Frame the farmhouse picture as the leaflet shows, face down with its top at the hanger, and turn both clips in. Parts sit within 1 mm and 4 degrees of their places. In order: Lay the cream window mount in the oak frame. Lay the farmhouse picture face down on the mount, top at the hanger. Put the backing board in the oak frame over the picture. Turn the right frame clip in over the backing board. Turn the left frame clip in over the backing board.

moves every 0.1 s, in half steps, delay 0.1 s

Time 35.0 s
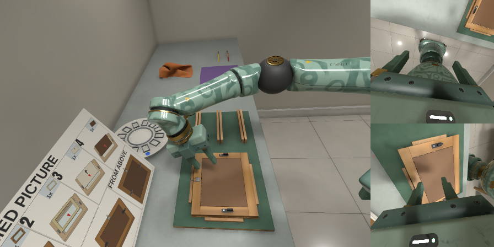C538 R501623353542591495590458492045e548568373 L551572275500600500509500600110e555515203

R503470500
R502488501
hold
hold
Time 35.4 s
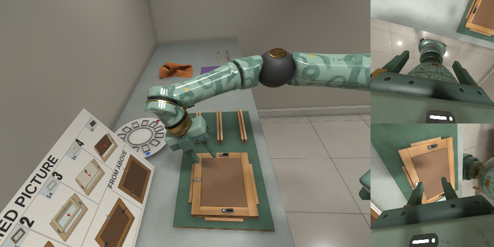C538 R501618353542591495590458492045e548563373 L551572275500600500509500600110e555515203

R509504507496480505500
R519510518493458509500
R524512524489444514500
R525512527488438516497
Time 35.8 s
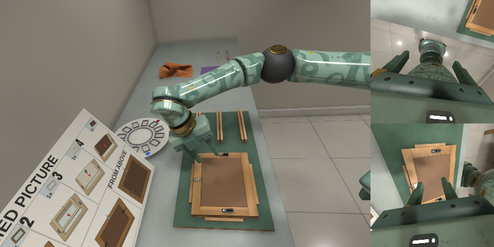C538 R503619356538592500592462511045e550563378 L551572275500600500509500600110e555515203

R526512528488436516500e533506562
R527512527487436513500
R526512525486436514500
R524512524488436516500
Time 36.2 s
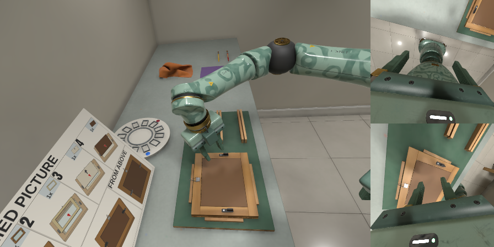C538 R509622361526596506580475555042e557564390 L551572275500600500509500600110e555515203

R524512524488438516500
R525512523486438514500
R525512523486436514500
R525512523489438514497
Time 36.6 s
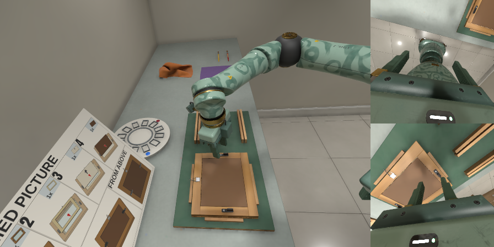C538 R514625366511599506548490587042e567565402 L551572275500600500509500600110e555515203

R524510521489442514500
R520510516490452513500
R513506510495472506500
R505500504499490502500
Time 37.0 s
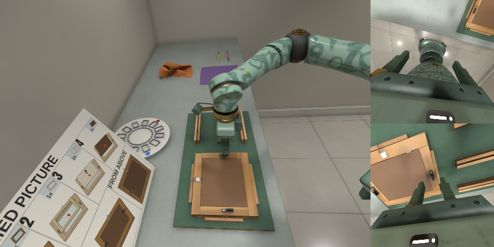C538 R518627370500600500512500599039e577566410 L551572275500600500509500600110e555515203

hold
hold
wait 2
R500516500
R500530500
